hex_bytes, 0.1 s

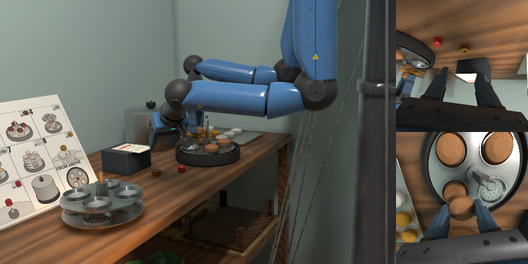R -16 301 1403, 1 100 0, -41 1 -91, 48. L -113 280 1116, -29 71 64, -91 0 -41, 52. Base. Camera 398, -1 22 98, 100 4 0

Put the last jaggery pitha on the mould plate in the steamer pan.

81090681D81780D7CD8D380080080080080080071C800800800
